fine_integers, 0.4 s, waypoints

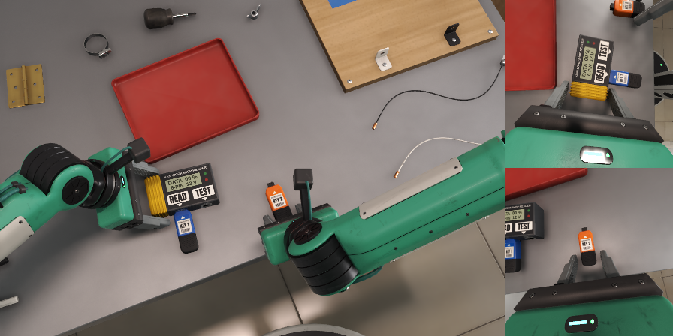R 376 183 817, 43 28 -86, 54 -84 0, 44. L 362 393 819, 23 -44 -87, -89 -45 0, 77. Camera 128 186 1740, 32 7 -94, 22 -98 1
37648,18313,81659,-27732,-8119,-7619,4448,36237,39278,81890,23856,-14692,6359,7700

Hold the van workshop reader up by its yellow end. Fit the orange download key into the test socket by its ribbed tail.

37662,18205,81647,-27846,-8030,-7569,0,36301,39191,81979,23807,-14666,6436,5471
